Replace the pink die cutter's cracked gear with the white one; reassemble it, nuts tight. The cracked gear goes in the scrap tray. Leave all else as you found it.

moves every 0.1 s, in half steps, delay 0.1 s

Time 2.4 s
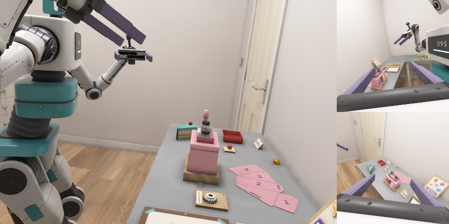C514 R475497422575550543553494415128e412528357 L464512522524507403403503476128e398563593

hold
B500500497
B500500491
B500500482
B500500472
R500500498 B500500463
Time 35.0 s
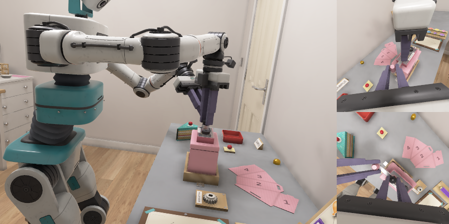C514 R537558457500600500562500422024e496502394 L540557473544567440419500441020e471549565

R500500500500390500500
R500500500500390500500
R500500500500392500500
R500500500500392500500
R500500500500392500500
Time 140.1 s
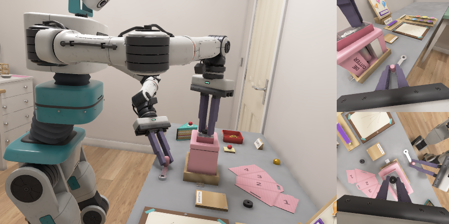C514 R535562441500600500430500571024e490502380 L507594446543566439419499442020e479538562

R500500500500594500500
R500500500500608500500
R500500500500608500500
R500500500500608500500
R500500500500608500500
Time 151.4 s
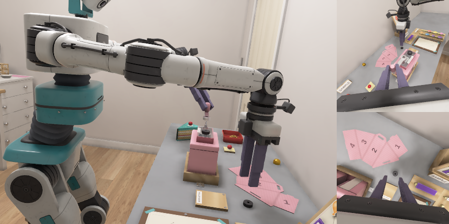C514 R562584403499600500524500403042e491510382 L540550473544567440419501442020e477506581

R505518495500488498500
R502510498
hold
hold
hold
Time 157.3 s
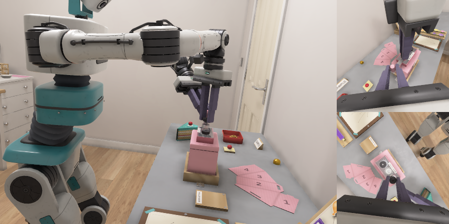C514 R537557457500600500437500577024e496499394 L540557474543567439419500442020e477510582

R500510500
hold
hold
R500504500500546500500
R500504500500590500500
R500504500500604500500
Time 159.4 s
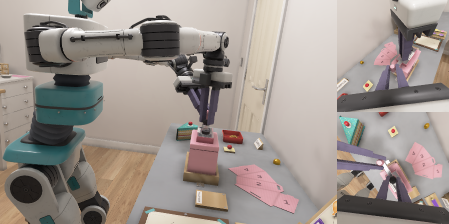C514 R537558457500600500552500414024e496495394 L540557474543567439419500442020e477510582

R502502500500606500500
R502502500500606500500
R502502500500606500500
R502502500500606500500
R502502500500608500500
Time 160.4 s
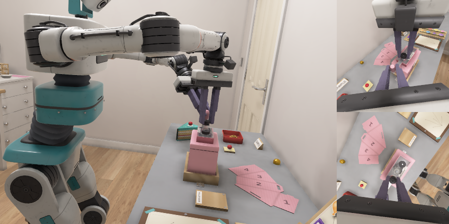C514 R537558457500600500400500492024e495493394 L540557474543567439419500442020e477510582

R500500500500562500500
hold
hold
R500500500500492500500
R500500500500454500500
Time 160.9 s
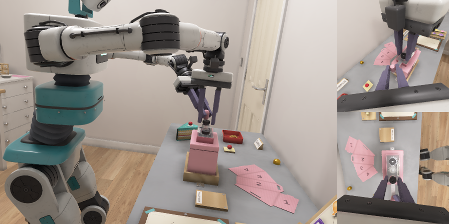C514 R537558456500600500404500528034e495493394 L540557474543567439419500442020e477510582

R500500500500412500500
R500500500500394500500
R500502500500392500500
R500500500500392500500
R500500500500390500500
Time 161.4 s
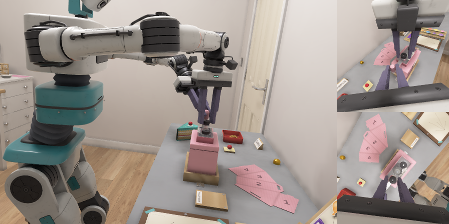C514 R537558457500600500416500446034e495494394 L540557474543567439419500442020e477510582

R500500500500390500500
R500500500500392500500
R500500500500392500500
R500500500500392500500e497498496
R500500500502392500500
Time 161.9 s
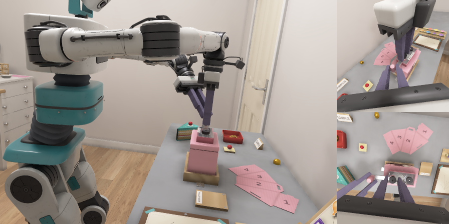C514 R537558457500600500504500400034e496495394 L540557474543567439419500442020e477510582

R500500500500390500500
R500500500500390500500
R500500502500392500500
R500500500500392500500
R500500500500392500500
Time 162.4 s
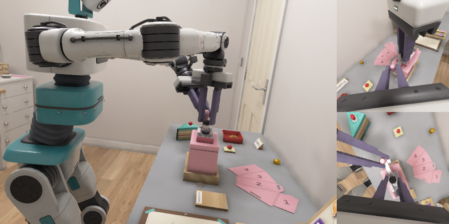C514 R537558457500600500588500453034e496497394 L540557474543567439419500442020e477510582

R500500500500392500500
R500500500500390500500
R500500500500390500500
R500500500500392500500
R500500500500392500500
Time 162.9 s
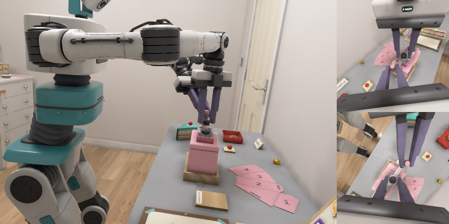C514 R537558457500600500590500544034e496498394 L540557474543567439419500442020e477510582

R500500500500392500500
R500500500500392500500
R500500500500390500500
R500500500500390500500e500494502
R500500500500392500500
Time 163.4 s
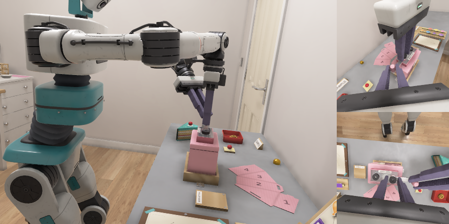C514 R537558457500600500497500600034e496498394 L540557474543567439419500442020e477510582

R500500500500392500500
R500500500500398500500
R500500500500438498500
R500500502500478498500
hold
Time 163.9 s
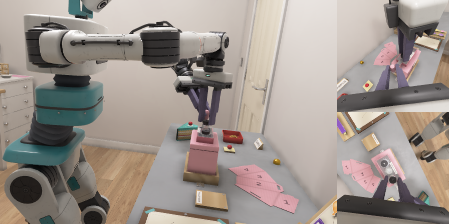C514 R537558457500600500427500568034e496499394 L540557474543567439419500442020e477510582

R500500500500500500466
hold
hold
hold
hold
hold
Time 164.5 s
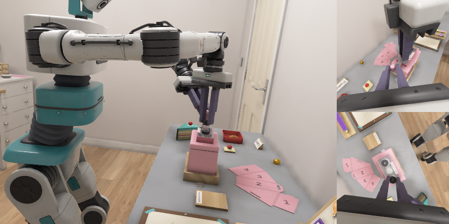C514 R537558457500600500426500568022e496499394 L540557474543567439419500442020e477510582

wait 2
R500500500500548500500
R500500500500594502500
R500500500500606502500
R500500500500608500500
R500500500500610500500
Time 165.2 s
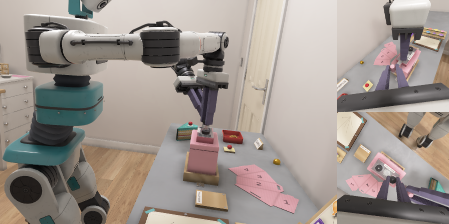C514 R537558457500600500483500599022e496499394 L540557474543567439419500442020e477510582

R500500500500608502500
R500500500500608500500
R500500502500610500500
R500500502500610500500e500494502
R500500502500608500500
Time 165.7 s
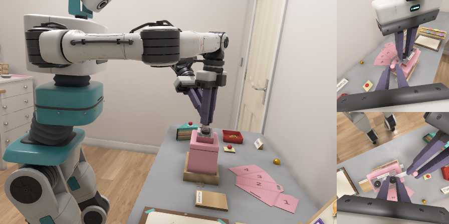C514 R537558457500600500570500572022e496498394 L540557474543567439419500442020e477510582

R500500502502608500500
R500500502500608500500
R500500502500610500500
R500500502502610500500
R500500502502608500500e497488496
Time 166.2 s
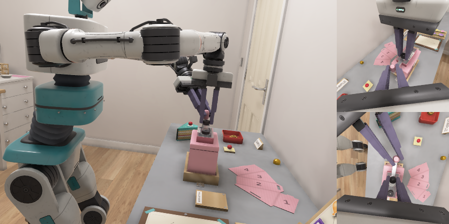C514 R537558457500600499597500476022e496497394 L540557473543567439419500442020e477510581

R500500502500608500500
R500500502500608500500
R500500502500608500500
R502500502500610500500
R502500502500610498500
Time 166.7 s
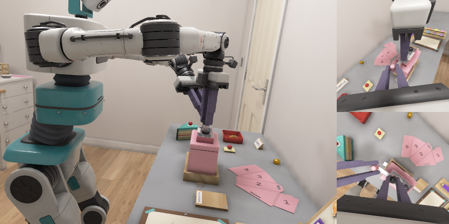C514 R537558457499600500519500402022e496495394 L540557474543567439419500442020e477510582

R502500502500608498500
R502500500500608500500
R502500500500610500500
R502500500500610500500
R500500500500608500500
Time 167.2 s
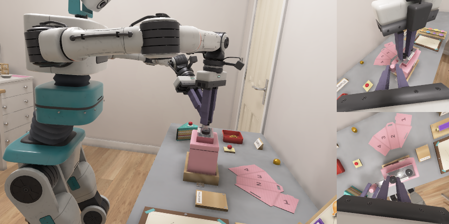C514 R537558457500600500432500427022e495494394 L540557474543567439419500442020e477510582

R500500500500608500500
R500500500500610500500
R500500500500602500511
R500500500500562500500
R500500500500522500500
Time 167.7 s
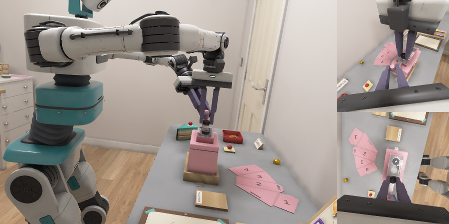C514 R537558457500600500403500525022e495493394 L540557474543567439419500442020e477510582

hold
R500500500500492500500
R500500500500452500500
R500502500500412500500
R500502500500394500500e500500500
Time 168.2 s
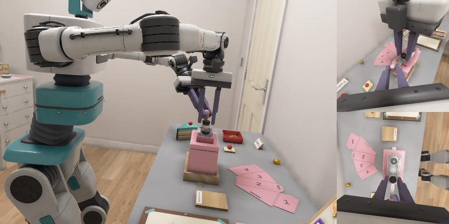C514 R537558457500600500400500504033e495494394 L540557474543567439419500442020e477510582

R500500500500392500500
R500498500500392498500
R500500500500392500500
R500500500500390500500
R500500500500390500500
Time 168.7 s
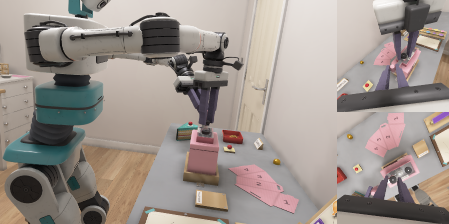C514 R537558457500600500445500416033e495495394 L540557474543567439419500442020e477510582

R500500500500392500500
R500500500500392500500
R500500500500392500500
R500500500500390500500
R500500500500390500500
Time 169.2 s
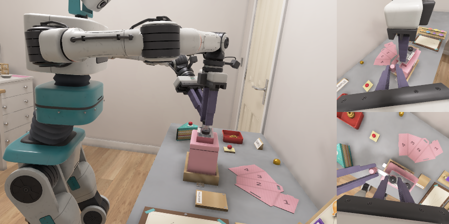C514 R537558457500600500535500406033e496496394 L540557474543567439419500442020e477510582

R500500500502392500500
R500500500502392500500
R502500500500392500500
R500500500500392500500
R500500500500390500500e500494502
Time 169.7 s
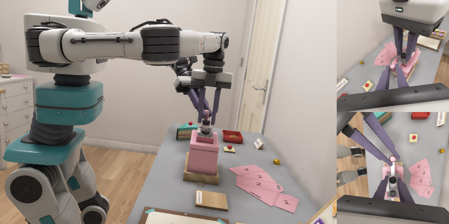C514 R537558457500600500598500483033e496498394 L540557474543567439419500442020e477510582

R500500500500390500500
R500500500500392498500
R500500500500392500500
R500500500500392500500
R500500500500392500500
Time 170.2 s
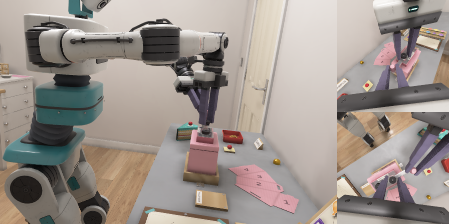C514 R537558457500600500556500583033e496498394 L540557474543567439419500442020e477510582

R500500500500390500500
R500500500500390500500
R500500500500392500500
R500500500500392500500
R500500500500398500500
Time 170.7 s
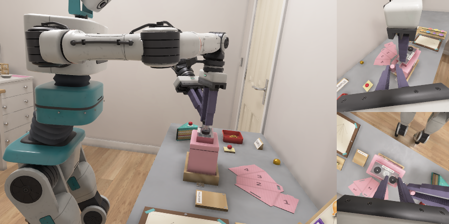C514 R537558457500600500457500590033e496499394 L540557474543567439419500442020e477510582

R500500500500438498500
R500500500500480498500
hold
R500500500500500500467
hold
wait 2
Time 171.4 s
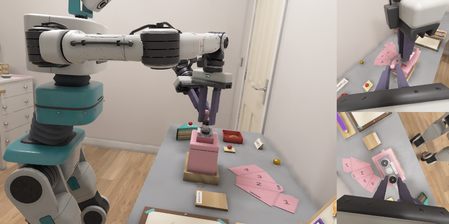C514 R537558457500600500426500568033e496499394 L540557474543567439419500442020e477510582

hold
hold
hold
hold
R500500500500546500500
R500500500500592502500
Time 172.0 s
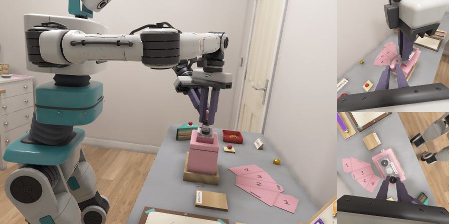C514 R537558457500600500437500577024e496499394 L540557474543567439419500442020e477510582

R500500500500608502500
R500500500500608500500e500490502
R500500500500608500500
R500500500500608500500
R500500500500610500500
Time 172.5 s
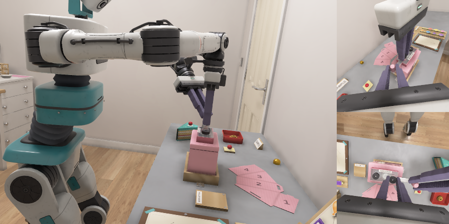C514 R537558457500600500534500594024e496498394 L540557474543567439419500442020e477510582

R500500502500610500500
R500500502500608500500
R500500502500608500500
R500500502500608500500
R500500502500608500500
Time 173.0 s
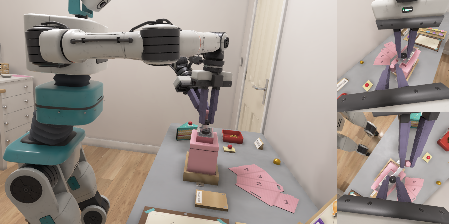C514 R537559457500600500598500518024e496498394 L540557474543567439419500442020e477510582

R500500502500610500500
R500500502502610500500
R500500502502608500500
R500500502500608500500e498490498
R500500502500610500500
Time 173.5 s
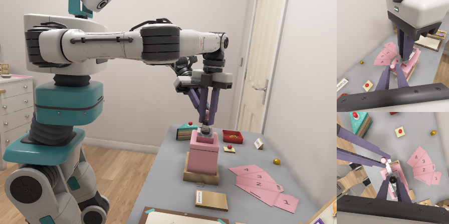C514 R537559457500600500566500425024e496496394 L540557474543567439419500442020e477510582

R502500502500610500500
R502500502500608500500
R502500502500608500500
R502500502500608500500
R502500500500610500500
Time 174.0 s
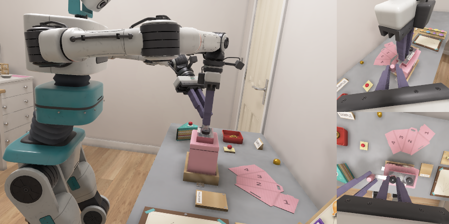C514 R537559457500600500478500402024e496496394 L540557474543567439419500442020e477510581

R502500500500610500500
R502500500500608500500
R502500500500608500500
R502500500500610500500e498488500
R500500500500610500500
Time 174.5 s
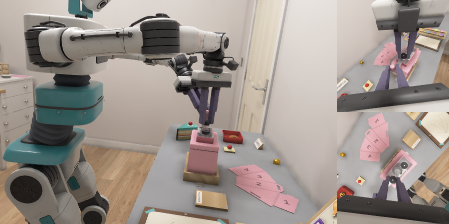C514 R537559457500600500405500470024e495495394 L540557474543567439419500442020e477510582

R500500500500600500510
R500500500500562500500
R500500500500522500500
hold
hold
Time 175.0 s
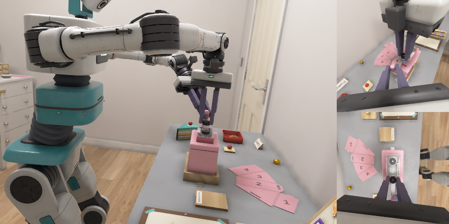C514 R537559457500600500404500528034e495493394 L540557474543567439419500442020e477510582

hold
R500500500500492500500
R500500500500454500500
R500500500500412500500
R500500500500394500500
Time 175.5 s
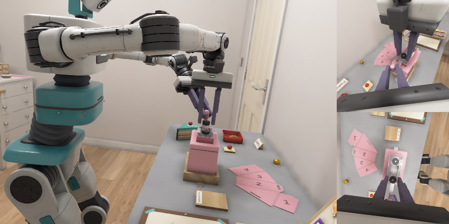C514 R537559457500600500400500494034e495494394 L540557474543567439419500442020e477510582

R500502500500392500500
R500502500500392498500
R500500500500392498500
R500500500500392500500
R500500500500390500500
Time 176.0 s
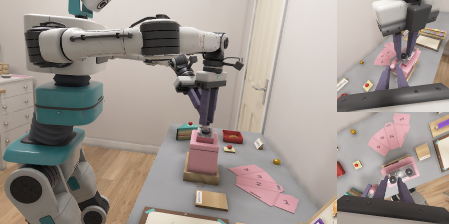C514 R537559457500600500445500416034e495495394 L540557474543567439419500442020e477510582

R500500500500390500500
R500500498500392500500
R500500500500392500500
R500500500500392500500e500498500
R500500500500392500500
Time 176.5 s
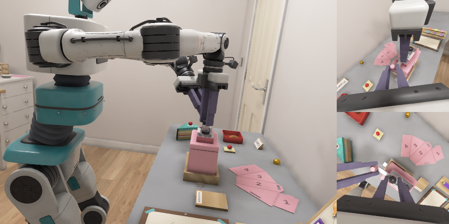C514 R537559457500600500554500416034e496497394 L540557474543567439419500442020e477510582

R500498500500390500500
R500500500500390500500
R500500502502392500500
R500500500500392500500
R500500498500392500500
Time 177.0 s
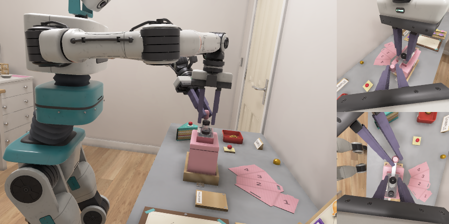C514 R537559457500600500600500494034e496497394 L540557474543567439419500442020e477510582

R500500500500392500500
R500500500500390500500
R500500500500390500500
R500500500500392500500
R500500500500392500500
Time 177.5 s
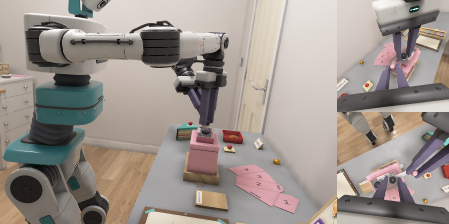C514 R537559457500600500547500588034e496499394 L540557474543567439419500442020e477510582

R500500500500392500500
R500500500500392500500
R500500500500390500500
R500500500500390500500e500494502
R500500500500400498500
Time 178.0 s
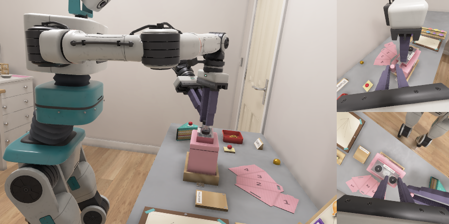C514 R537559457500600500456500590034e496500394 L540557474543567439419500442020e477510582

R502500500500438498500
R500500500500478500500
hold
R500500500500500500466
hold
hold
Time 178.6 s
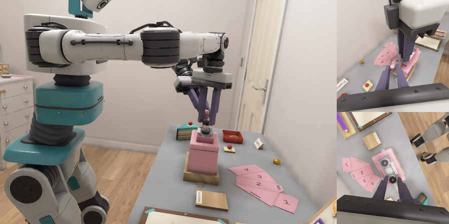C514 R537559457500600500426500567034e496499394 L540557474543567439419500442020e477510582

hold
hold
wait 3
R500500500500546500500
R500500500500594500500
R500500500500608500500
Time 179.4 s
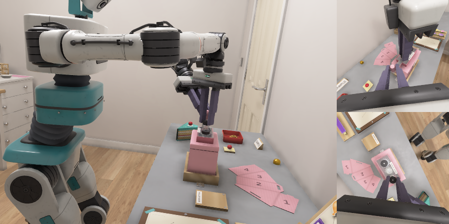C514 R537559457500600500444500583023e496499394 L540557474543567439419500442020e477510582

R500500500500608500500
R500500500500608500500
R500500500500610500500
R500500500500610500500
R500500502500608500500
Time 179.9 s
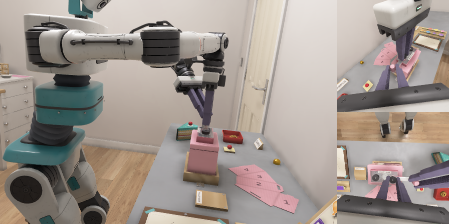C514 R537559457500600500544500590023e496499394 L540557474543567439419500442020e477510582

R500500502500608500500
R500500502500610500500
R500500502502610500500e500490500
R500500502502608500500
R500500502502608500500
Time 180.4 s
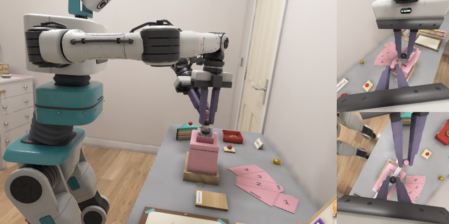C514 R537559457500600500598500518023e496498394 L540557474543567439419500442020e477510581

R500500502500610500500
R500500502500610500500
R500500502502608500500
R502500502502608500500
R502500502500610500500
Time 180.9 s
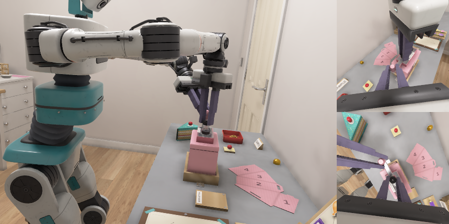C514 R537559457500600500557500418023e496497394 L540557474543567439419500442020e477510582

R502500502500610500500
R502500502500610500500
R502500502500610498500
R502500500500608498500e498488498
R502500500500608500500
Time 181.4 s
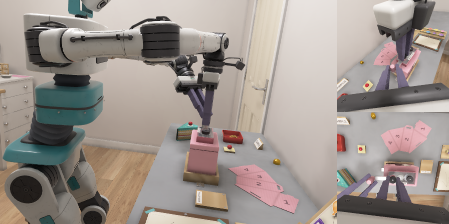C514 R537559457500600500458500409023e495495394 L540557474543567439419500442020e477510582

R502500500500610500500
R502500500500610500500
R502500500500608500500
R502500500500608500500
R500500500500602500510
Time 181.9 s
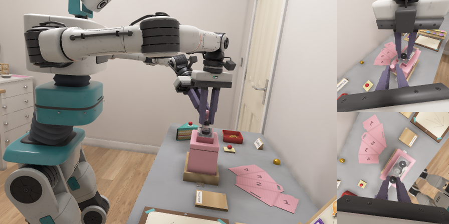C514 R537559457500600500400500490023e495494394 L540557474543567439419500442020e477510582

R500500500500564500500
R500500500500522500500
hold
hold
hold
